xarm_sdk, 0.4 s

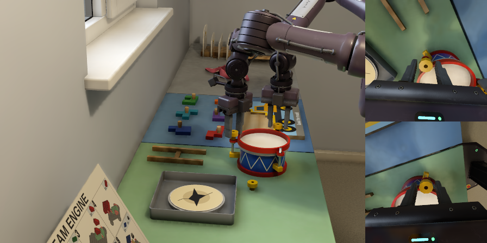R 386 -158 113, 0 0 -100, -100 -4 0, 39. L 498 -41 113, 0 0 -100, -40 -92 0, 39. Base. Camera 59 1449 745, 35 -86 -36, -92 -38 1
right.set_servo_cartesian([385.9, -157.8, 113.3, 179.8, 0.1, -87.5])
right.set_gripper_position(300)
left.set_servo_cartesian([497.5, -41.0, 112.6, -179.8, -0.1, -23.7])
left.set_gripper_position(300)
base.move(0.0, 0.0, 0.0)

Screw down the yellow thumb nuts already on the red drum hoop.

right.set_servo_cartesian([385.6, -157.7, 112.8, 179.7, 0.2, -87.5])
right.set_gripper_position(0)
left.set_servo_cartesian([498.0, -41.5, 112.9, -179.7, -0.1, -23.8])
left.set_gripper_position(0)
base.move(-0.1, 0.1, 0.0)
